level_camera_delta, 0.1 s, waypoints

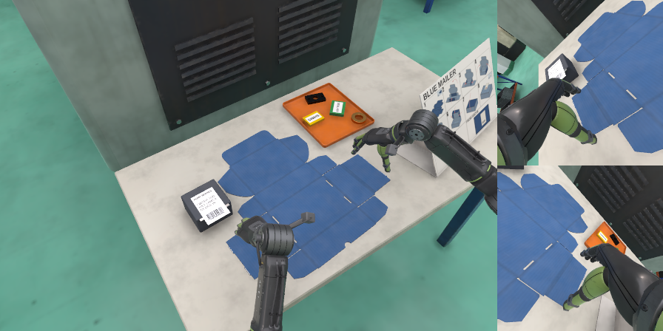R 328 881 731, 3 100 -4, -70 4 72, 96, tips 15 -12 123, 21 106 124, 4 106 125, -13 107 122, -28 104 102. L -20 899 463, 2 100 -2, 51 -3 -86, 96, tips 15 11 123, 21 -99 126, 4 -106 125, -13 -107 121, -28 -104 102. Base. Camera 989, -5 77 63, 100 6 0

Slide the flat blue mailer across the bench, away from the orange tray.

R498511516500500500500 L489528524499496499500t500502500i500494498m500499500r500499499l501500499 B500500500
